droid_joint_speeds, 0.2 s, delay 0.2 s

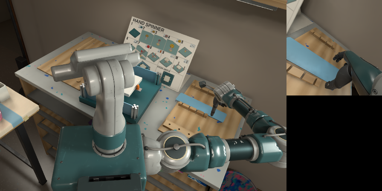R joints 110 92 -122 101 53 -56 63, 473 -535 900, 1 0 -100, 77 -64 1, 80, tips 15 -1 125, 24 94 126, 7 94 125, -10 40 66, -21 39 60. Torso joints 671. Base. Camera -275 -7 1708, 72 -14 -68, -11 -99 9

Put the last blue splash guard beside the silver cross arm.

[-0.11, -0.07, -0.06, -0.04, -0.08, 0.13, 0.14, 0.17, 0.000, 0.000, 0.000, 0.000, 0.000, 0.000, 0.000, 0.000, 0.000, 0.000, 0.000, 0.000, 0.000, 0.000, 0.000, 0.000, 0.000, 0.000, 0.00]
